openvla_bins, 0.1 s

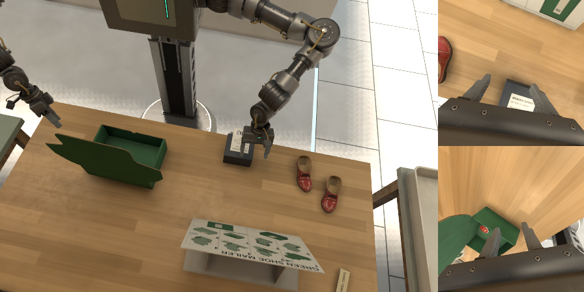R -632 -97 1126, 28 64 72, -49 -55 68, 45. L 137 32 1132, -8 73 68, -100 -9 -2, 83. Base. Camera 1144, 5 -47 -88

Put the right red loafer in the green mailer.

128 128 128 128 128 128 103 147 129 128 131 128 128 193 128 128 128
